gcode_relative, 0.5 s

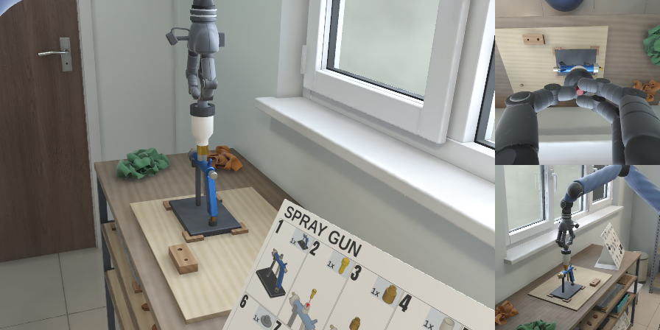R 759 -32 322, 0 0 -100, 29 96 0, 0, tips 0 -14 158, 15 10 160, -15 9 160. Camera 152 -1059 603, 55 76 -35, 82 -58 3

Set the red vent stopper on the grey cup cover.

G91 G1 X0.0 Y0.0 Z0.0 A0.0 B0.0 C0.0 S14.8
M100 (thumb) 0.0 -6.8 1.5
M100 (index) 0.0 9.0 1.4
M100 (middle) 0.0 9.1 0.9
